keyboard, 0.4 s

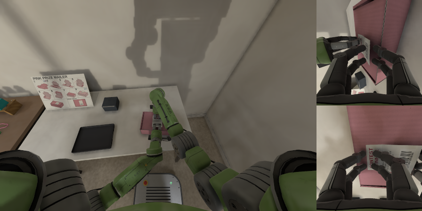R -4 708 459, 0 100 9, -6 9 -99, 15, tips 19 -14 146, 18 16 146, -18 12 146, -18 -14 147. L -6 699 344, 5 54 84, -3 84 -54, 15, tips 19 15 147, 18 -16 146, -18 -15 147, -18 15 146. Base. Head 0 52. Camera 800, 0 79 62, 100 0 0

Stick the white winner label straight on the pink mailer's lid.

R> a2 r5 s4 q1 x2 index 0 -1 0 middle 0 1 0 L> a32 f16 s34 x1 ring 0 -1 1
